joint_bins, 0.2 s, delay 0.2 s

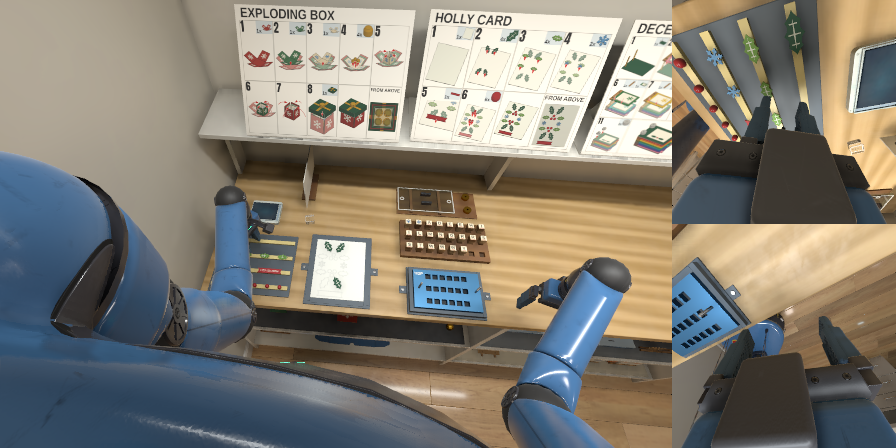R joints 19 18 79 0 -97 -19, 521 -367 117, 0 0 -100, 0 -100 0, 94. L joints 35 11 76 0 -88 49, 428 456 50, 0 -1 -100, 99 -11 0, 38. Torso joints 814. Base. Head 23 58. Camera 94 27 919, 49 21 -85, 39 -92 0

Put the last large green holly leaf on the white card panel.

128 128 128 128 128 128 255 137 142 105 128 139 128 102 128 128 128 128 128 128
